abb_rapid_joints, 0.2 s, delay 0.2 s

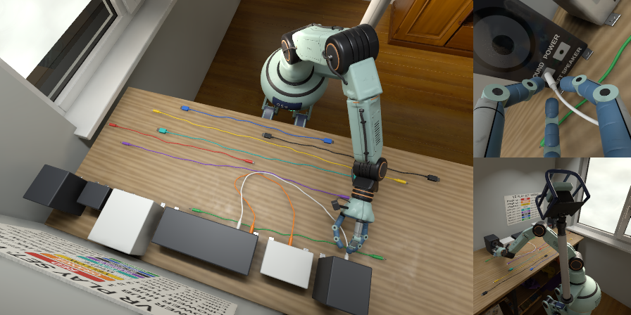R joints -36 35 95 56 -44 140, 646 310 835, 92 0 -39, -39 1 -92, 23, tips 0 -19 147, 17 10 147, -17 10 146. Torso joints 97. Base. Camera 795 49 1649, -38 -18 -91, -31 95 -6
MoveAbsJ [-35.5,35.1,95.2,56.2,-43.7,140.2], vmax, fine, tool0;
g_MoveTo 23.3;
Set_thumb [0.0,-19.1,146.8];
Set_index [17.2,10.0,146.9];
Set_middle [-17.4,9.8,146.3];
Set_torso [96.6];
Set_base [0.0,0.0,0.0];

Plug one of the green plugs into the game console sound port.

MoveAbsJ [-34.4,25.0,103.3,68.1,-43.1,134.9], vmax, fine, tool0;
g_MoveTo 22.8;
Set_thumb [0.0,-19.2,146.8];
Set_index [17.6,10.3,147.1];
Set_middle [-16.5,9.9,146.5];
